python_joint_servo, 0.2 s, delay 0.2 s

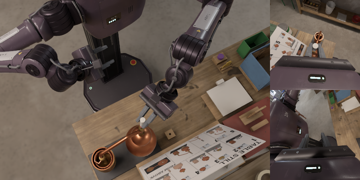R joints 109 89 -77 132 -61 68 100, 289 -154 1232, -26 80 -54, 86 -7 -51, 42. L joints 101 8 -77 73 -65 15 82, 542 -178 1192, 10 -66 -74, -99 -16 1, 17. Torso joints 759. Base. Camera 721 -323 2022, -32 21 -93, 56 83 -1
right.servo_j([1.902, 1.553, -1.349, 2.310, -1.065, 1.182, 1.742])
right.gripper.move(0.042)
left.servo_j([1.758, 0.141, -1.349, 1.270, -1.126, 0.267, 1.437])
left.gripper.move(0.017)
torso.move(0.759)
base.move(0.000, 0.000, 0.000)

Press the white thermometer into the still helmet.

left.servo_j([1.758, 0.134, -1.355, 1.266, -1.126, 0.261, 1.435])
left.gripper.move(0.000)
